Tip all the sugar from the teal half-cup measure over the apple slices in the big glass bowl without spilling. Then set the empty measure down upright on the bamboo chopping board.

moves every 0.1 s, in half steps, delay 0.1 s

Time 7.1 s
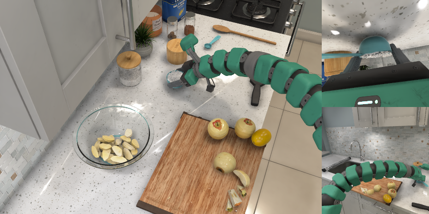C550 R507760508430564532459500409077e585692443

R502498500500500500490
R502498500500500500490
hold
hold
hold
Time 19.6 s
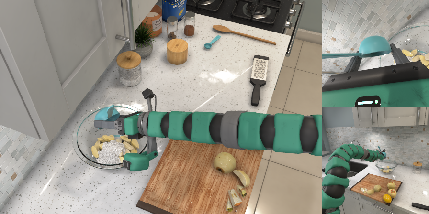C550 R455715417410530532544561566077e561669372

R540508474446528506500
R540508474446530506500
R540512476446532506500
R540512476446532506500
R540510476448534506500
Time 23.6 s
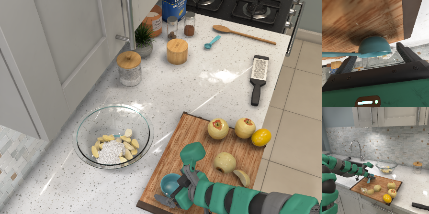C550 R502757387444564552432500427110e578680322

R502482500
R502466498
R505446495498500498500
R509426491
R516412486496502497500
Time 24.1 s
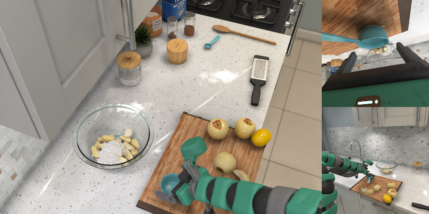C550 R503748387444565552432500427110e580674323

R519414483497502495500
R519422483499500496500
R516444488
R511462494498502498500
R509480497
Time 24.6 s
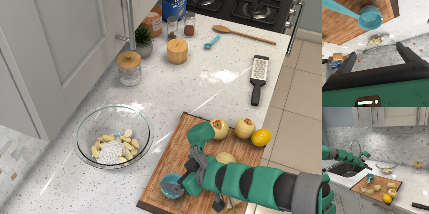C550 R508729382446567550432500427110e589659321

R504492499500500500500
hold
hold
hold
hold
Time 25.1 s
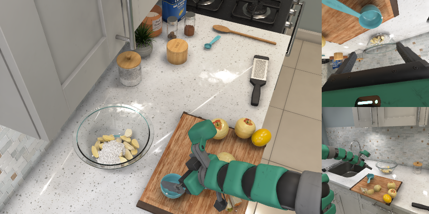C550 R508727382446568550432500427110e590658321

hold
hold
hold
hold
hold
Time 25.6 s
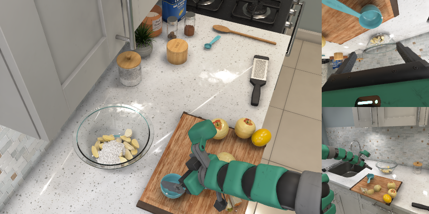C550 R508727382446568550432500427110e590658321

hold
hold
hold
hold
hold
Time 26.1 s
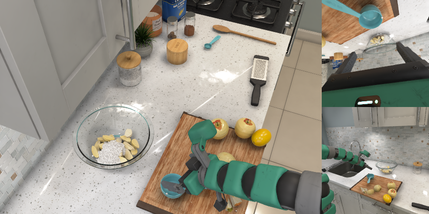C550 R508727382446568550432500427110e590658321

hold
hold
hold
hold
hold
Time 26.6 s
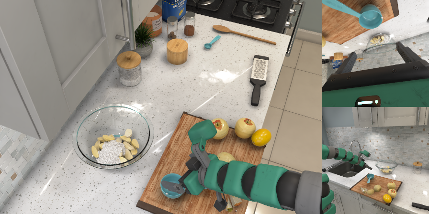C550 R508727382446568550432500427110e590658321

hold
hold
hold
hold
hold
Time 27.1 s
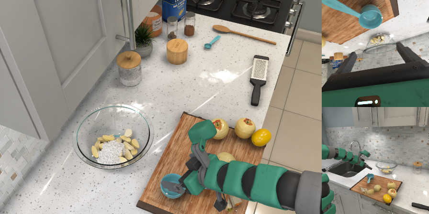C550 R508727382446568550432500427110e590658321

done
